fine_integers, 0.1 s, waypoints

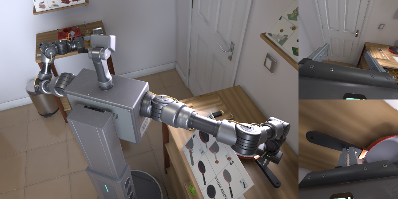R 171 -772 925, -1 0 -100, 25 97 0, 7. L 495 349 1241, 67 -72 -15, -74 -67 -11, 110. Base. Camera -673 -568 2162, 63 31 -71, 37 -92 -7
17055,-77220,92480,-3911,-31109,6,738,49512,34867,124124,18694,-9450,16869,11000,0,0,0

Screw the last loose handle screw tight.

17125,-77239,92449,-11450,-29188,-19,4,49461,34915,124120,18693,-9451,16871,11000,-21,-3,2
